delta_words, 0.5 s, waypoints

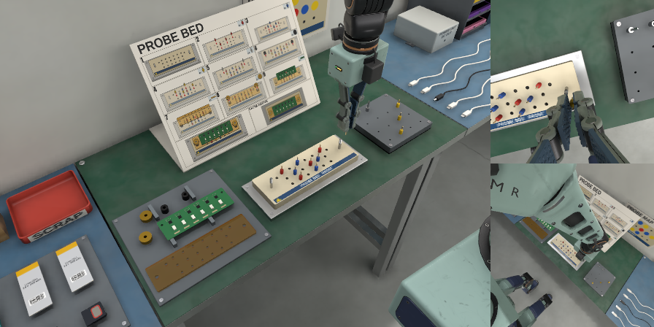R 193 580 669, 1 100 0, 83 -1 56, 6. Base. Camera 690, -4 72 69, 100 5 0

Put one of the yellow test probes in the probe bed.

R left 108 down 3 near 69 tipaway 0 close 6 B500500500
